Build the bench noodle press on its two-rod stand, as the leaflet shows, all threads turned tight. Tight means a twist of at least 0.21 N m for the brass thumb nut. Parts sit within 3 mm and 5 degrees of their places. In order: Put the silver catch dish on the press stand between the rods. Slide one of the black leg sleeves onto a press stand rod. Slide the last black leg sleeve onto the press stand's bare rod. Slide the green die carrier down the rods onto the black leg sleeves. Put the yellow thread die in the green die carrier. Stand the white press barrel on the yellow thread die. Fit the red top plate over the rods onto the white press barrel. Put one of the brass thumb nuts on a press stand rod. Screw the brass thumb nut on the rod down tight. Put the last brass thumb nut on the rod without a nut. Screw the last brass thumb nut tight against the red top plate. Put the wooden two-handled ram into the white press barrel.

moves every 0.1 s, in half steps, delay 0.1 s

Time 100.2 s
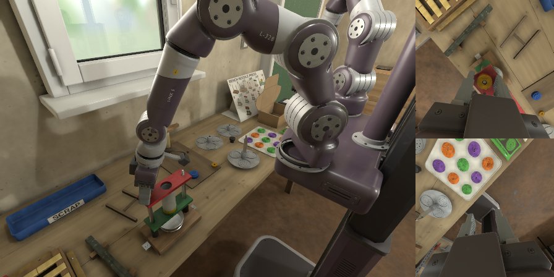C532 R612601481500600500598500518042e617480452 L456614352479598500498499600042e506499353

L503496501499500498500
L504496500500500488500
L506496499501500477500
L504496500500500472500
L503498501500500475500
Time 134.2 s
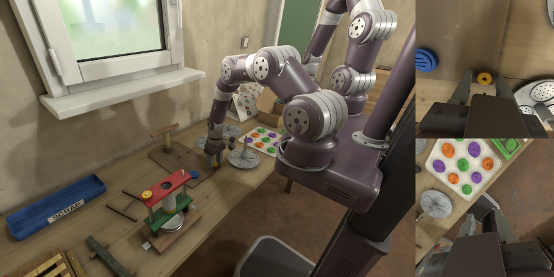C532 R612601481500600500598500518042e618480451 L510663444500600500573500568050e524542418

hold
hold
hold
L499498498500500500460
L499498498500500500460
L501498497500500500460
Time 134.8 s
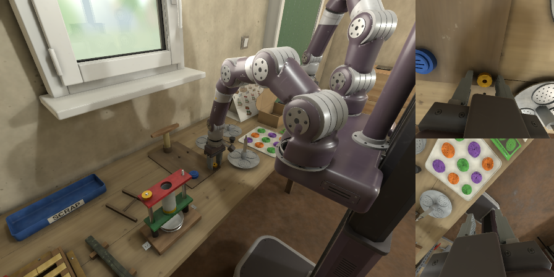C532 R612601481500600500598500518042e618480451 L509663444500600500573500568032e524542418

L501498497500500500490
L501488497500500500490
L501468497500500500490
L497446490500484500500
L491428480500456500500
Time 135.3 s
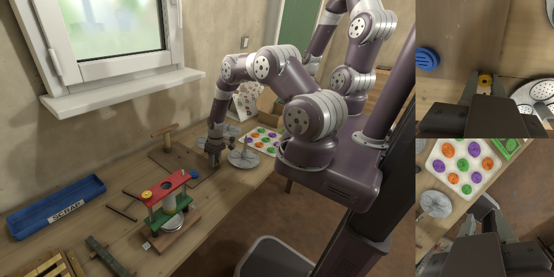C532 R612601481500600500598500518042e618480451 L509659444500600500572500569029e524540418

L488418470498434501500
L486414464498424501500
L485414460500418500500
L484418459499418498500
L483424457499418498500
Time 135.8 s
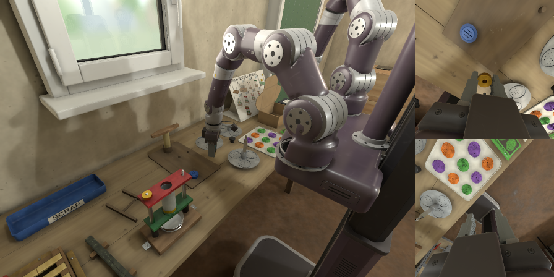C532 R612601481500600500598500518042e618480452 L505635434500600500509500600029e524515407

L481432454499418498500
L478440446499416498500
L476450442498418501500
L474456439498418501500
L473462437500418500500
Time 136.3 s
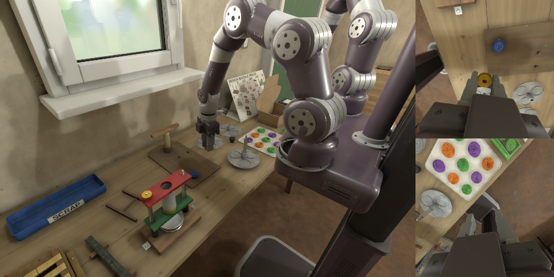C532 R612601481500600500598500518042e618480452 L500621422500600500444500583029e523504397

L472468435500418500500
L473472432497418499500
L472474431497416499500
L470474432500418500500
L470474432500418500500
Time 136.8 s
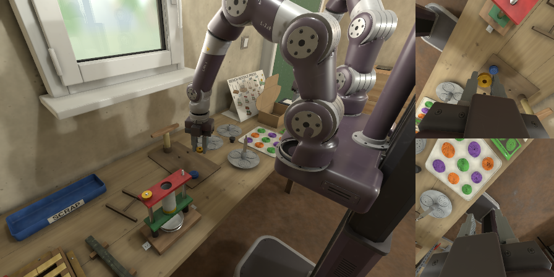C532 R612601481500600500598500518042e618480452 L492613405500600500402500520029e521496385

L472476431498418501500
L472476431498416501500
L471474433498418501500
L472476435498420501500
L474478439498424501500
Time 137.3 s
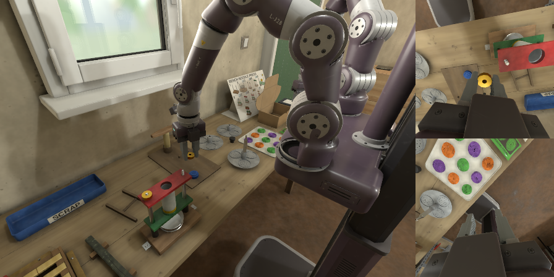C532 R612601481500600500598500518042e618480452 L484606386500600500419500441029e520490371

L479480447500434500500
L484484459500450500500
L488490475498470501500
hold
L501498497
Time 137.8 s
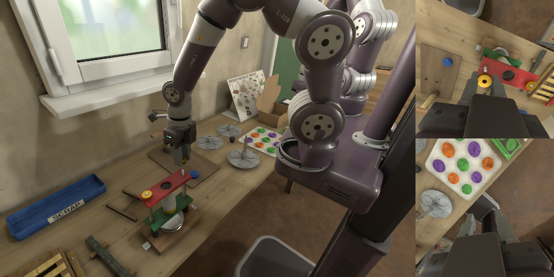C532 R612600481500600500598500518042e617480452 L480603377499600500447500415029e520489366

L502498499500500500500
hold
L502506499
L501522497
L501530497
L501528497500498500500
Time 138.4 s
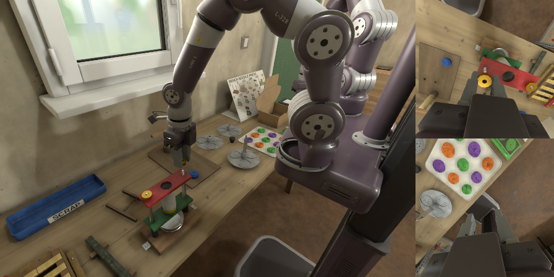C532 R612600481500600500598500518042e617480452 L480605377500600500447500415029e518490366

L502522499
L502520499500500500500
L502520499
L500520500
L502514499
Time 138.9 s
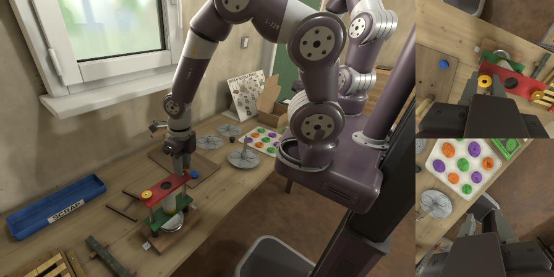C532 R612600481500600500598500518042e617480452 L480613377500600500448500415029e513495367

hold
hold
L502504499500550500500
L502504499500598500500
L502504499500616500500
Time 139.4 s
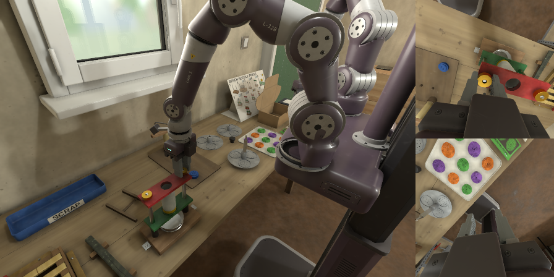C532 R612601481500600500598500518042e617480452 L480614377500600500436500423029e513495367

L502504499500620500500
L500504500500620500500
L500504500500622500500
L500504500500620500500
L499504498500620500500
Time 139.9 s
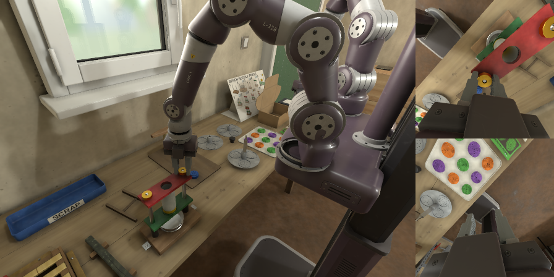C532 R612600481500600500598500518042e617480452 L480614377500600500405500532029e513495367

L499504498498620501500
L499504498498620501500
L500504500500620500500
L500504500500620500500
L500504500500620500500
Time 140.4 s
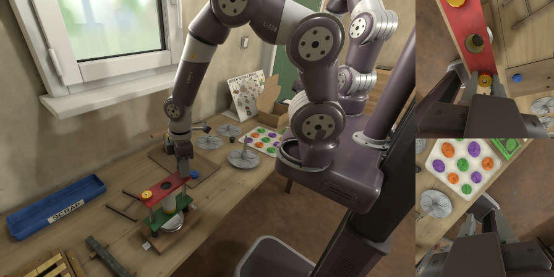C532 R612600481500600500598500518042e617480452 L480614377500600500486500599029e513495367

L500504500497620499500
L500504500498620501500
L500504500500620500500
L500504500500620500500
L500504500498620501500
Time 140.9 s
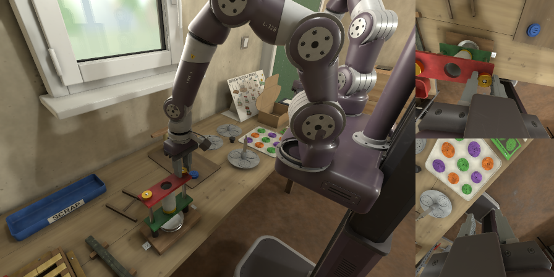C532 R612600481500600500598500518042e617480452 L480614377500600500583500557029e513495367

L500504500498620501500
L500504500500620500500
L500504500500620500500
L500504500498620501500
L500504500498620501500
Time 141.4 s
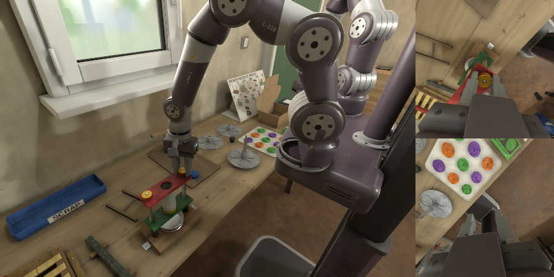C532 R612600481500600500598500518042e617480452 L480614377500600500592500462029e513496367

L500504500500620500500
L500504500500620500500
L500504500500612500500
L500504500500572500500
hold
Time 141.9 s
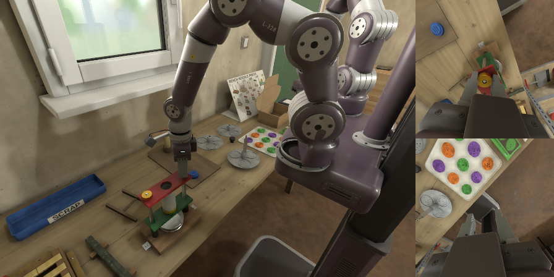C532 R612600481500600500598500518042e617480452 L480614377500600500510500400029e513495367

hold
hold
L500504500500452500510
L500504500500404500500
L500504500500384500500
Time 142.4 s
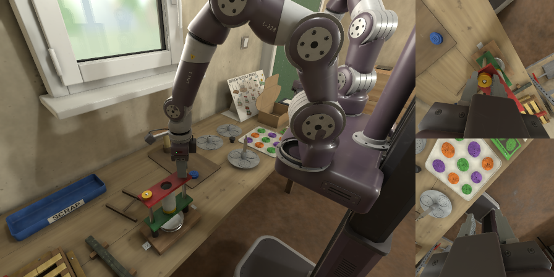C532 R612600481500600500598500518042e618480452 L480614377500600500511500401029e513495367

L502500499500382500500
L503498498500380500500
L503498498500382500500
L502498499500382500500
L502498499500382500500
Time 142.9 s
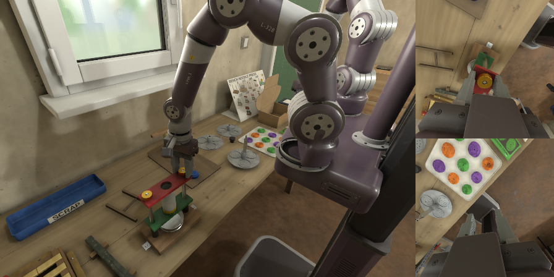C532 R612600481500600500598500518042e617480451 L480615377500600499597500476039e512496368

L502498499500382500500
L502498499500380500500
L502498499501380502500
L501500497501382502500
L501500497500382500500
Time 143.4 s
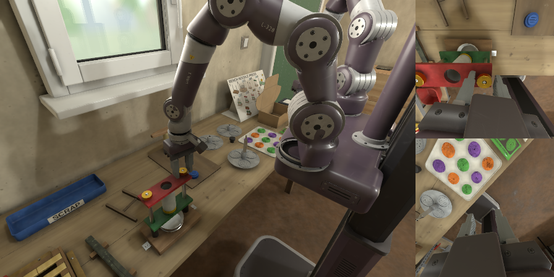C532 R612600481500600500598500518042e617480452 L480614377500600499565501576039e513496368

L500498500502382499500
L500498500501382502500
L502498499500382500500
L502498499500380500500
L502498499501382502500
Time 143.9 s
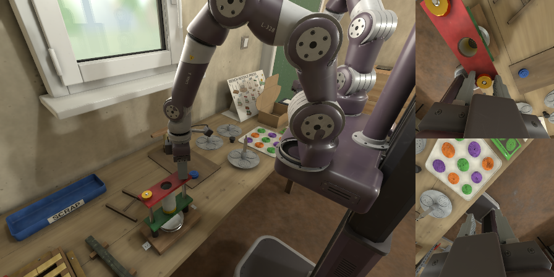C532 R612600481500600500598500518042e617480452 L480614377500600499461501592039e512496368

L502500499501382502500
L502500499500382500500
L502498499500382500500
L502498499501382502500
L502498499501380502500
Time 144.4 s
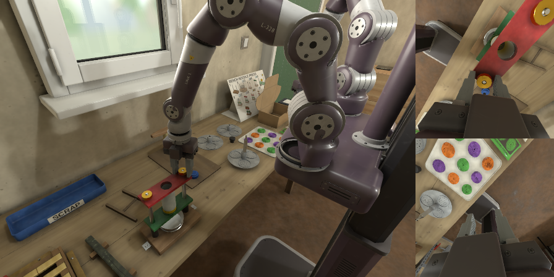C532 R612600481500600500598500518042e617480452 L480615377500600499402501518039e512496368

L502498499501382502500
L502498499500382500500
L502498499500390500500
L500498500500430500500
L500500500500474500500
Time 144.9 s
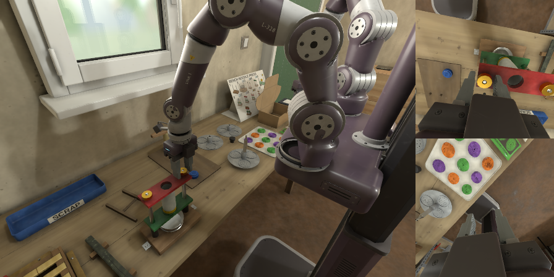C532 R612600481500600500598500518042e617480452 L480614377500600499438500421039e513496368

hold
hold
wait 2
L503498498
hold
hold
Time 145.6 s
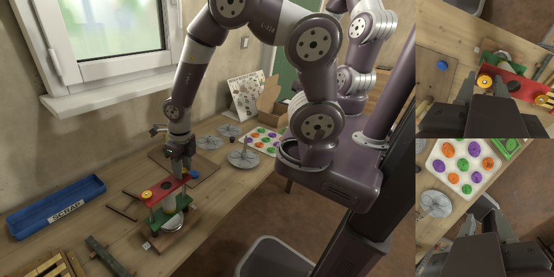C532 R612600481500600500598500518042e617480452 L480615377500600499448500415039e513496368

hold
L502498499500550500461
L502498499500598500500
L502498499500616500500
L502498499500620500500
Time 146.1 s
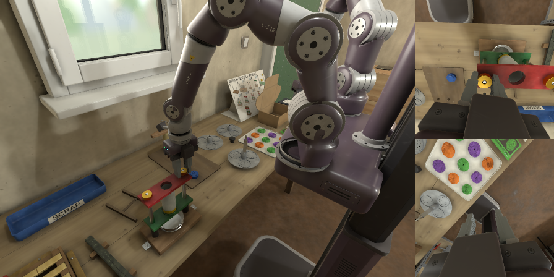C532 R612600481500600500598500518042e617480452 L480615377500600499415500447029e513496368

L502498499500620500500
L502498499500618500500
L502498499500620500500
L502498499500618500500
L502498499500620500500
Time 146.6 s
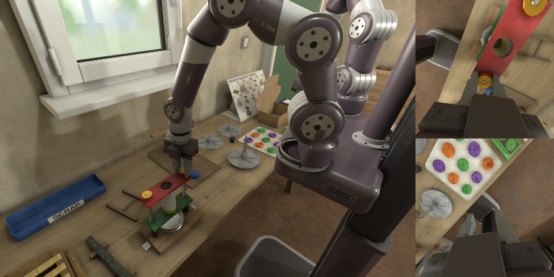C532 R612600481500600500598500518042e617480452 L480615377500600500415500553029e513496368

L502498499500618500500
L502498499499618498500
L502498499499620498500
L502498499500618500500
L502500499498618501500
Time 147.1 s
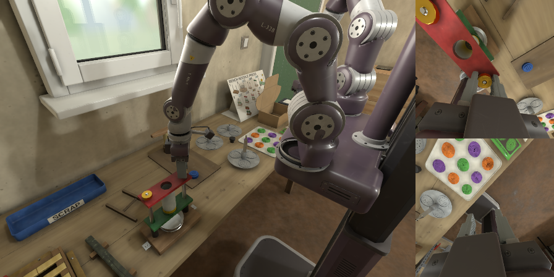C532 R612600481500600500598500518042e617480452 L480615377500600500520500598029e512496367

L502500499498618501500
L502498499500618500500
L502498499500620500500
L502500499498620501500
L502500499498620501500
